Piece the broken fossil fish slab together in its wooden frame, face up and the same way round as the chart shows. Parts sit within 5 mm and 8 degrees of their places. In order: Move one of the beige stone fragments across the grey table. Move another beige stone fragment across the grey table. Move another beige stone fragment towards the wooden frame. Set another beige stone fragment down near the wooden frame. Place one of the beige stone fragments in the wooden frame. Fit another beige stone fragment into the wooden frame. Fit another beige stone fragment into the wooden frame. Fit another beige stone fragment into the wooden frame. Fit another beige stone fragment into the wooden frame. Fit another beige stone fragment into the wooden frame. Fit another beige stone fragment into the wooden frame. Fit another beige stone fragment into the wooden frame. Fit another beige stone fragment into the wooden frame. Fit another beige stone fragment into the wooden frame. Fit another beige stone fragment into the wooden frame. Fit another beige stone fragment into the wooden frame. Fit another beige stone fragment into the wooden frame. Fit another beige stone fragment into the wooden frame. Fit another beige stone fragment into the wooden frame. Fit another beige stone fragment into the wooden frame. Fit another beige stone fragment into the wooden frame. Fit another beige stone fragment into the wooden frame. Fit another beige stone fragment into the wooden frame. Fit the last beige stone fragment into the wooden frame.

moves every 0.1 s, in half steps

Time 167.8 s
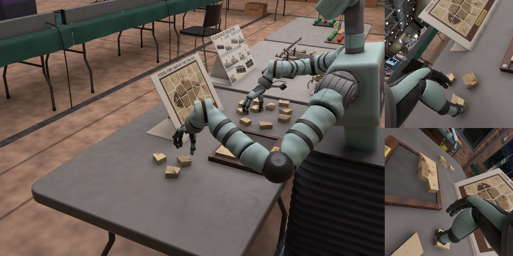C526 R567674645500600500407500462050t513508605i518571606m503571606e644638702 L494670551500600501567501426051t513493605i518429606m503430605e560646484

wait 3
R503498499
R503500499
hold
hold
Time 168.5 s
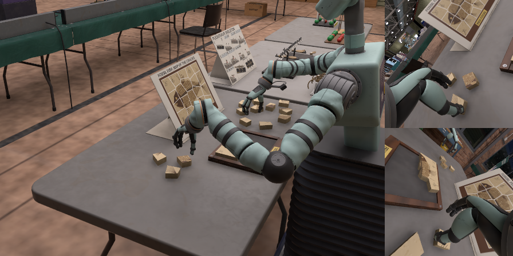C526 R567674645500600500407500462050t513508605i518571606m503571606e644639702 L494670551500600501567501426051t513493605i518429606m503430605e560646484

hold
L503498499
R503500499e501498494 L503500499e501498507
Re506494489 L502500501498500499500e505492512
R502498501500500500500e508488484 Le509488514
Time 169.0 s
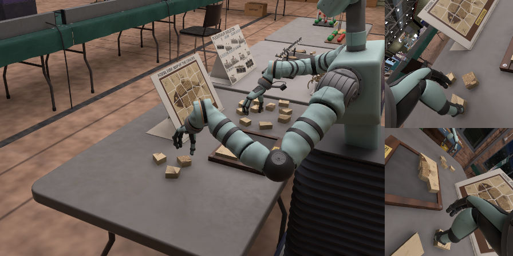C526 R567675645500600500407500462050t513508605i518571606m503571606e645638701 L494671551500600500567500426051t513493605i518429606m503430605e560646484

Re511484483 Le513486514
R503500499e512482481 L503498499e515484515
Re512480481 Le515480515
Re510480480 Le515480515
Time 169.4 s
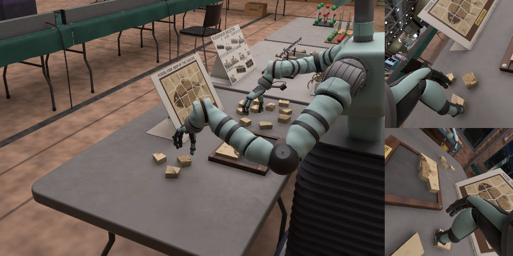C526 R567675645500600500407500462050t513508605i518571606m503571606e648634697 L494670551500600500567500426051t513493605i518429606m503430605e564641487

R502498501e509480482 L502498501e513480514
Re508482484 L502496501e511480513
R503496499e505484487 Le510484512
Re503488490 L503494499e507488508
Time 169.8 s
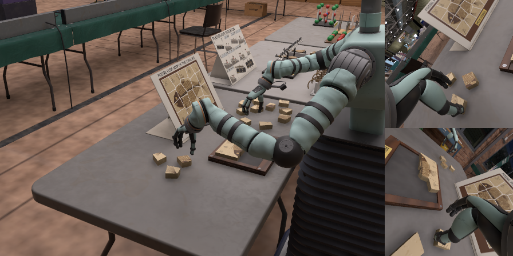C526 R567674645500600500407500462050t513508605i518571606m503571606e650629694 L495670551500600500567500426051t513493605i518429606m503430605e566637489

R502496501 Le504494505
hold
hold
R504496505500510500500t500497500i500503500m500503500 L502496501
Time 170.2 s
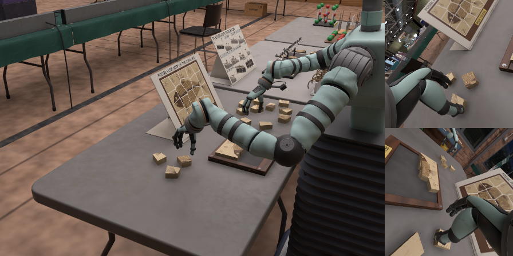C526 R567675645500600500407500463050t513508605i518571606m503571606e651628693 L495670551500600500567500426051t513493605i518429606m503430605e567636490

R509496514500522500500t500492500i500508500m500508500
R517496527500538500500t500491500i500509500m500509500 L502494501502500501500
R524496537500550500500
R527498543502554501500
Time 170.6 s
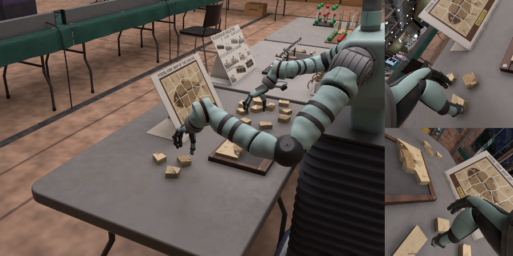C526 R570675652500600499400500494068t513499605i518580606m503580606e656631693 L494670551500600500567500426051t513493605i518429606m503430605e567637490

R525498547502556501500
R527500548500558500500
R527500548502558501500
R527498548503556499500
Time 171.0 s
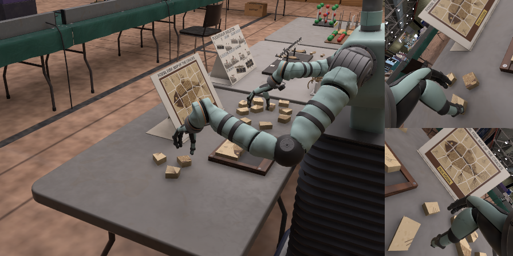C526 R576675663500600500407500536069t513498605i518580606m503580606e663635691 L494670551500600500567500426051t513493605i518429606m503430605e567637490

R528498546501556498500 L503496499
R528500546500558500500
R527500548502558501500
R527498548503556499500
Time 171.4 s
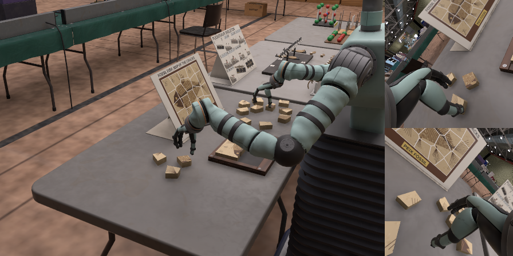C526 R581675672500600499427500568069t513498605i518580606m503580606e667640686 L495670551500600500567500426051t513493605i518429606m503430605e567637490

R528498546503556499500
R528500546501556498500
R527500548501556498500
R527500548503556499500e488530462
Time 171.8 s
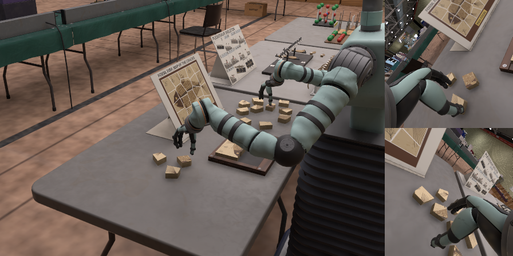C526 R587676682500600499462501592069t513498605i518580606m503580606e667647679 L495670551500600500567500426051t513493605i518429606m503430605e567637490

R528498546503558499500e483530459
R528500546501558498500
R526502545501556498500
R525508547503556499500
